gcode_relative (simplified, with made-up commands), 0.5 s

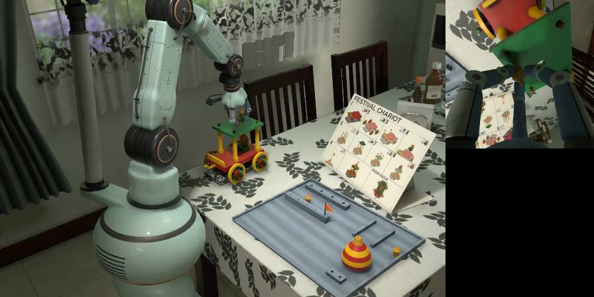R 442 18 241, 25 8 -96, 92 29 26, 16, tips 0 -16 146, 13 8 147, -15 8 147. Base. Camera -853 -871 961, 71 53 -47, 57 -82 -6

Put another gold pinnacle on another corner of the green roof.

G91 G1 X3.0 Y81.7 Z14.7 A0.1 B-0.3 C5.8 S1.3
